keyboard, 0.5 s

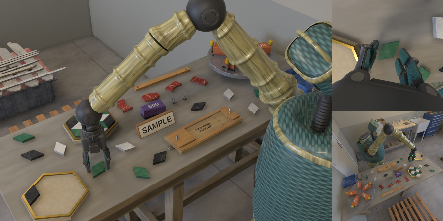R -247 1001 973, 1 100 0, 98 -1 22, 54. Base. Camera 1039, 0 62 79, 100 0 0

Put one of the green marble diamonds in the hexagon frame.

> f12
